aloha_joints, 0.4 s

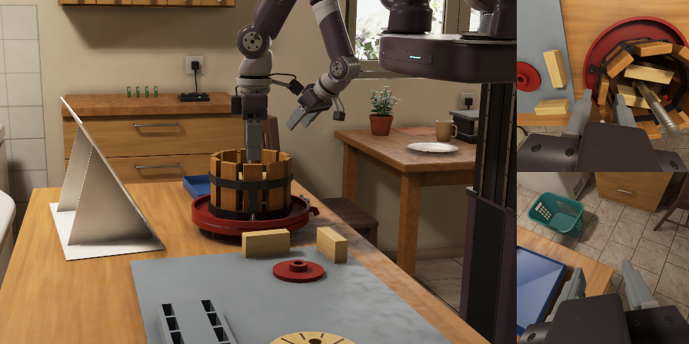R joints 55 36 64 103 0 -67 0, 243 -456 165, 38 -57 -73, -82 -57 1, 54. L joints -20 48 30 72 0 30 10, 482 38 188, 0 0 -100, -17 -98 0, 32. Torso joints 961. Base. Camera 782 1371 465, -22 -95 -23, -97 22 1
[-0.342, 0.841, 0.516, 1.261, -0.003, 0.519, 0.170, 0.34, 0.967, 0.629, 1.118, 1.803, 0.006, -1.165, -0.007, 0.57, 0.961, 0.000, 0.000, 0.000]

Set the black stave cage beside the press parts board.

[-0.341, 0.988, 0.521, 1.168, -0.005, 0.462, 0.180, 0.34, 0.968, 0.629, 1.118, 1.803, 0.005, -1.165, -0.007, 0.57, 0.961, 0.000, 0.000, 0.000]
